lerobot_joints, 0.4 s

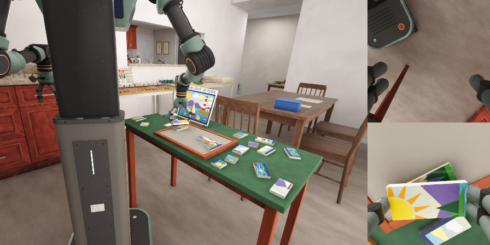R joints -23 31 96 30 -72 -93, 287 -401 64, 0 0 -100, -10 99 0, 93, tips 0 -56 145, 12 53 147, -12 53 147. L joints -23 14 125 13 -102 -110, 291 276 185, 0 0 -100, 47 88 0, 103, tips 0 61 145, 12 -59 147, -12 -59 147. Torso joints 873. Base. Camera -786 -153 422, 92 -23 -32, -23 -97 5
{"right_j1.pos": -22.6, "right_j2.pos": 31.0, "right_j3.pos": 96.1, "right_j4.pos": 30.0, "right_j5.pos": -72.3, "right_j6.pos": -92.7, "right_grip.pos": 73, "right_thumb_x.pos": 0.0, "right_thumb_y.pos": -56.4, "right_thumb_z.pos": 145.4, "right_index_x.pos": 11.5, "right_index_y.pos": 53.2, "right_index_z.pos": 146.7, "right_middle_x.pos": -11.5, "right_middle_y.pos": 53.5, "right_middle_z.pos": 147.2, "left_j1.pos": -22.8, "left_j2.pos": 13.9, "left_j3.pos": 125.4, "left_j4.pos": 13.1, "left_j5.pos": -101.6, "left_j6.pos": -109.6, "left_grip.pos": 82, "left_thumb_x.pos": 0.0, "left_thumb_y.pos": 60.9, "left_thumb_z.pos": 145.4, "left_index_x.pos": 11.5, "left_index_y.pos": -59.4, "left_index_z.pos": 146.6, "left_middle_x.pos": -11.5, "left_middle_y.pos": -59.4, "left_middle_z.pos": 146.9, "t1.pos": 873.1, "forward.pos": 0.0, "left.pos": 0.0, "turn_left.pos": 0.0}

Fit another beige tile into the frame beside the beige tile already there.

{"right_j1.pos": -29.2, "right_j2.pos": 35.9, "right_j3.pos": 94.3, "right_j4.pos": 34.8, "right_j5.pos": -64.3, "right_j6.pos": -117.6, "right_grip.pos": 61, "right_thumb_x.pos": 0.0, "right_thumb_y.pos": -47.6, "right_thumb_z.pos": 146.6, "right_index_x.pos": 11.5, "right_index_y.pos": 44.9, "right_index_z.pos": 146.4, "right_middle_x.pos": -11.5, "right_middle_y.pos": 47.2, "right_middle_z.pos": 147.7, "left_j1.pos": -22.8, "left_j2.pos": 13.9, "left_j3.pos": 125.4, "left_j4.pos": 13.1, "left_j5.pos": -101.6, "left_j6.pos": -109.6, "left_grip.pos": 82, "left_thumb_x.pos": 0.0, "left_thumb_y.pos": 60.9, "left_thumb_z.pos": 145.3, "left_index_x.pos": 11.5, "left_index_y.pos": -59.7, "left_index_z.pos": 146.6, "left_middle_x.pos": -11.5, "left_middle_y.pos": -59.7, "left_middle_z.pos": 146.9, "t1.pos": 873.1, "forward.pos": 0.0, "left.pos": -0.1, "turn_left.pos": 0.0}
